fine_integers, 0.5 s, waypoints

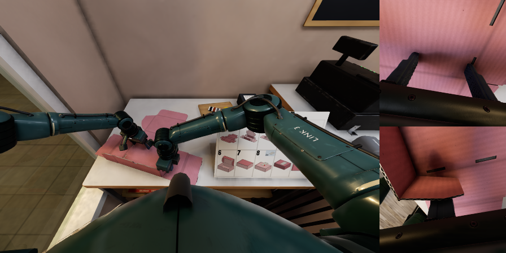R 369 65 30, -1 1 -100, 94 -35 -1, 0. L 517 229 16, 13 -5 -99, 39 92 0, 80. Base. Head -4 47. Camera 106 -6 576, 68 -4 -73, -6 -100 0
36919,6522,3005,-25668,-17883,55,0,51721,22901,1586,6023,29451,-421,7980,0,0,0,-632,8173

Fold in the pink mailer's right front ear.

38232,13190,2907,-25680,-17890,53,24,51436,23037,98,6161,29507,-484,8000,8,-4,-3,-627,8174
